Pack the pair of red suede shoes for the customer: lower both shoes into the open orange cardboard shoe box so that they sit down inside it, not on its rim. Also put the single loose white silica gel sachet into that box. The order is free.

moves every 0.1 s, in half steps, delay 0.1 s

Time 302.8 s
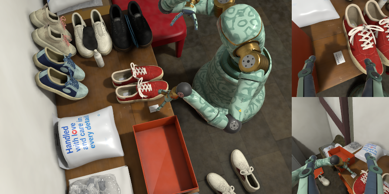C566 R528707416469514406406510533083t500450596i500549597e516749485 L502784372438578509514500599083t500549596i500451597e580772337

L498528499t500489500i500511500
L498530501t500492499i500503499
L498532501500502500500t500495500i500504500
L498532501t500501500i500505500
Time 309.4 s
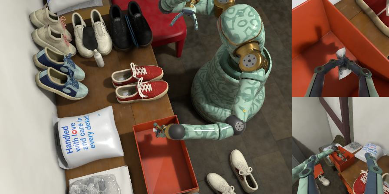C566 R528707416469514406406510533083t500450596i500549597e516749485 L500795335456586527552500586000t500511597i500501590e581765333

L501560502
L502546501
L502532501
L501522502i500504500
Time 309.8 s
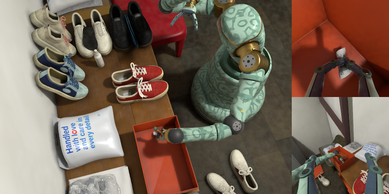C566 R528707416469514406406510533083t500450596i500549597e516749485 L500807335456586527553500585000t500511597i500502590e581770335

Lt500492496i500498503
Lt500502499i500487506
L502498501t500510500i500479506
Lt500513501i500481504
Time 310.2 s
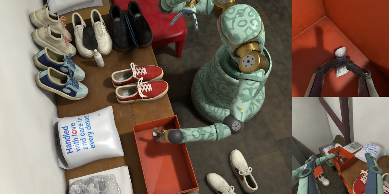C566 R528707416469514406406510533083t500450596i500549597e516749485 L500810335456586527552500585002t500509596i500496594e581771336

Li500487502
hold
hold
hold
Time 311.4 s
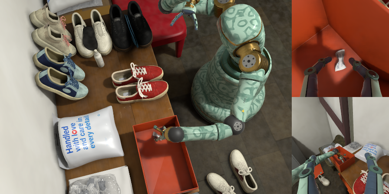C566 R528707416469514406406510533083t500450596i500549597e516749485 L500799335456585527552500585029t500520596i500480597e581768334

L497412512502502501500t500504500i500496500
L489424528504508501500
L480442546508514502500
L470466567512520503500
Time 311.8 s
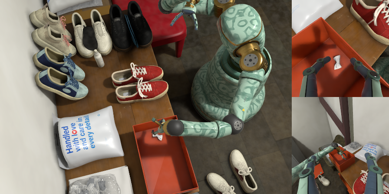C566 R528707416469514406406510533083t500450596i500549597e516749485 L498782339456585531556499583035t500524596i500477597e578762333

L462484581515524506500
L460494589517526506500
L463496588517526506500
L465498586515526506500
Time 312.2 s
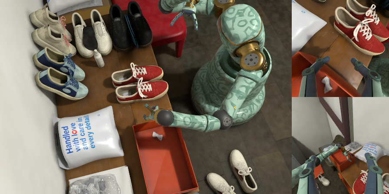C566 R528707416469514406406510533083t500450596i500549597e516749485 L489779357461578548570492571037t500524596i500476597e569763338

L468500585515526504500
L470502583517526505500
L471502581517526506500
L475502572515524506500
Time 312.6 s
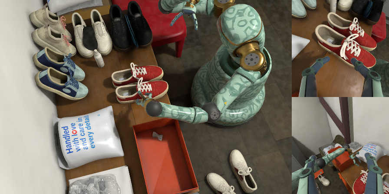C566 R528707416469514406406510533083t500450596i500549597e516749485 L482779376469570564583487554037t500524596i500476597e558764347

L480502561511520505500
L489502536508510502500
hold
L502498501500500500500
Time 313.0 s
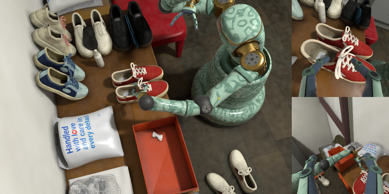C566 R528707416469514406406510533083t500450596i500549597e516749485 L478780386475564573589485543037t500524596i500476597e551764356

hold
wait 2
L500510506
L496526514
L495536517500502500500
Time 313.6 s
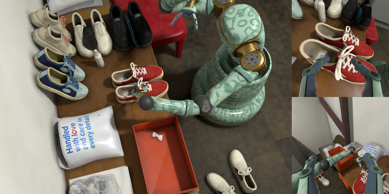C566 R528707416469514406406510533083t500450596i500549597e516749485 L478782387475564572589486543037t500524596i500476597e551765356

L495538517
L498534516
L498530514
L499524512
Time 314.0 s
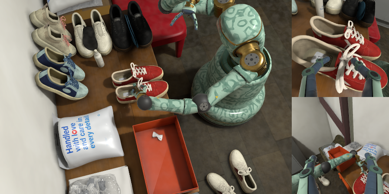C566 R528707416469514406406510533083t500450596i500549597e516749485 L476790390476564573589485542037t500524596i500476597e550767359

L500516508
L501506504
L501500502
hold
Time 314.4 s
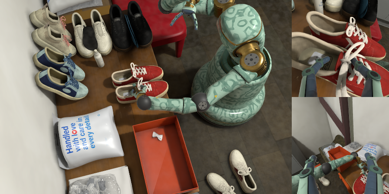C566 R528707416469514406406510533083t500450596i500549597e516749485 L476793392476564573589485542037t500524596i500476597e550769361

Lt500495500i500505500
hold
Lt500495500i500506500
Lt500499500i500506500
Lt500501500i500506500
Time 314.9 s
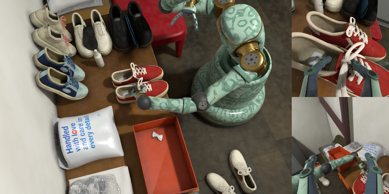C566 R528707416469514406406510533083t500450596i500549597e516749485 L476793392476564573589485542029t500520596i500480597e549769361

Li500506500
Li500506500
Li500506500
Li500506500
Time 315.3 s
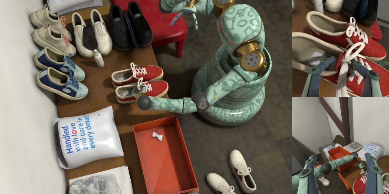C566 R528707416469514406406510533083t500450596i500549597e516749485 L476793392476564573589485542023t500521597i500487597e549769361

Li500506500
Li500506500
Li500506500
Lt500492498i500511494
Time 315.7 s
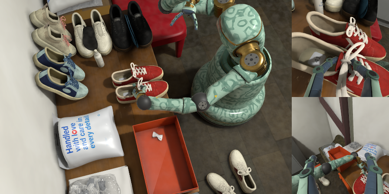C566 R528707416469514406406510533083t500450596i500549597e516749485 L476793392476564573589486542017t500521597i500493597e549769361

Lt500480493i500525482
Lt500478491i500527478
L504490501t500479491i500527478
L504482501t500477489i500531473
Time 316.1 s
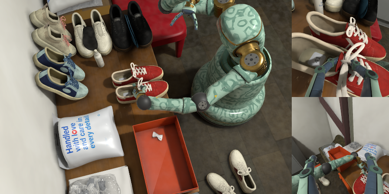C566 R528707416469514406406510533083t500450596i500549597e516749485 L476793392476564573589485542011t500518596i500496597e549769361

L502468501499500502500t500474487i500533468
L502458499t500472484i500534464
L504448499t500469480i500534459
L504442501t500468479
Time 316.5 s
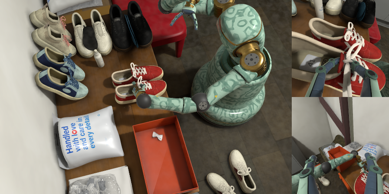C566 R528707416469514406406510533083t500450596i500549597e516749485 L475789392476564573590486542008t500517596i500498596e549767360

L504444501
L502452501t500469479
L502472501
L504488501
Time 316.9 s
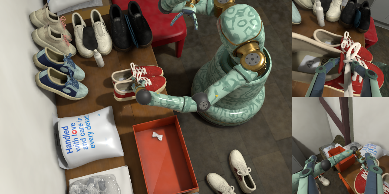C566 R528707416469514406406510533083t500450596i500549597e516749485 L476777392476564573590486542007t500517595i500498595e548762359

hold
hold
hold
hold
